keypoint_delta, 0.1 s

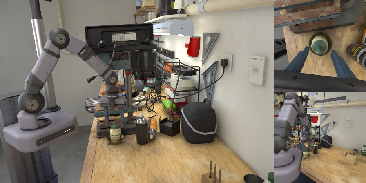R -150 487 1097, -3 99 12, 99 4 -12, 70. Camera 1497, -1 27 96, 100 5 0

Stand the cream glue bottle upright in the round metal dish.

R504476478497494519497498519
